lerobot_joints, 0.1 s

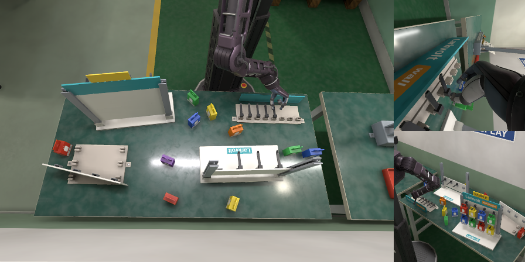R joints 39 19 -116 86 -34 -55 53, 369 25 69, 64 -21 -74, 31 95 1, 15, tips 13 20 104, 13 59 105, 5 37 62, -8 34 56, -18 33 50. Torso joints 824. Base. Camera 659 -509 920, -32 14 -94, 30 95 4
{"j1.pos": 38.8, "j2.pos": 18.8, "j3.pos": -116.2, "j4.pos": 86.1, "j5.pos": -34.1, "j6.pos": -55.3, "j7.pos": 52.6, "grip.pos": 19, "thumb_x.pos": 12.7, "thumb_y.pos": 20.2, "thumb_z.pos": 104.3, "index_x.pos": 13.0, "index_y.pos": 58.8, "index_z.pos": 105.3, "middle_x.pos": 5.0, "middle_y.pos": 36.7, "middle_z.pos": 61.8, "ring_x.pos": -8.5, "ring_y.pos": 33.8, "ring_z.pos": 55.5, "little_x.pos": -18.1, "little_y.pos": 32.7, "little_z.pos": 49.9, "t1.pos": 823.6, "forward.pos": 0.0, "left.pos": 0.0, "turn_left.pos": 0.0}

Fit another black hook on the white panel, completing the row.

{"j1.pos": 38.7, "j2.pos": 18.6, "j3.pos": -116.1, "j4.pos": 85.3, "j5.pos": -34.3, "j6.pos": -54.8, "j7.pos": 52.9, "grip.pos": 18, "thumb_x.pos": 12.9, "thumb_y.pos": 20.4, "thumb_z.pos": 104.3, "index_x.pos": 13.0, "index_y.pos": 58.8, "index_z.pos": 105.0, "middle_x.pos": 4.9, "middle_y.pos": 37.2, "middle_z.pos": 61.7, "ring_x.pos": -8.5, "ring_y.pos": 33.9, "ring_z.pos": 55.7, "little_x.pos": -17.9, "little_y.pos": 32.4, "little_z.pos": 49.7, "t1.pos": 823.6, "forward.pos": 0.0, "left.pos": -0.1, "turn_left.pos": 0.0}
